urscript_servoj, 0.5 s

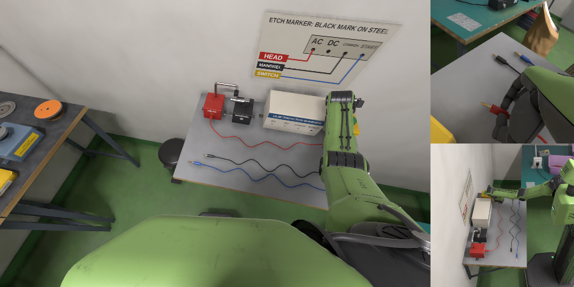R joints 38 27 50 -113 160, 481 -482 38, 18 -21 -96, -98 -6 -17, 2, tips 18 34 106, 19 56 108, 7 45 63, -10 43 56. Torso joints 785. Base. Camera 116 2 672, 48 2 -87, 4 -100 0
servoj([0.6711, 0.4764, 0.8685, -1.9736, 2.7855])
rq_move(251)
set_thumb([0.018, 0.034, 0.106])
set_index([0.019, 0.056, 0.108])
set_middle([0.007, 0.045, 0.063])
set_ring([-0.010, 0.043, 0.056])
set_torso([0.785])
set_base([0.000, 0.000, 0.0000])

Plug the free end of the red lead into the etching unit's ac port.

servoj([0.5460, 0.4753, 1.1105, -1.9828, 2.6636])
rq_move(253)
set_thumb([0.018, 0.037, 0.105])
set_index([0.020, 0.052, 0.106])
set_base([0.000, 0.000, 0.0001])
